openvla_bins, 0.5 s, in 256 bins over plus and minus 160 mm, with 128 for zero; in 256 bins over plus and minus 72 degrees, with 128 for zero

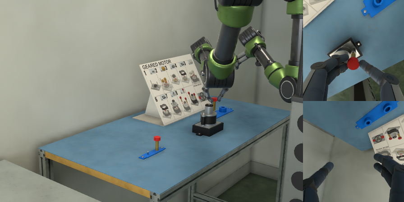R 454 -177 2074, -14 46 88, -97 12 -21, 89, tips 0 -54 145, 12 53 147, -12 53 147. L 278 -12 1926, -2 97 26, 98 -4 21, 22, tips 0 21 145, 12 -19 147, -12 -18 147. Base. Camera 646, 1 -96 -27

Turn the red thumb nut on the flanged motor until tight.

128 128 128 128 128 128 182 128 128 128 128 128 128 128 128 128 128 128 129 130 42 104 46 128 127 128 128 128 128 128 128 128 128 128 128
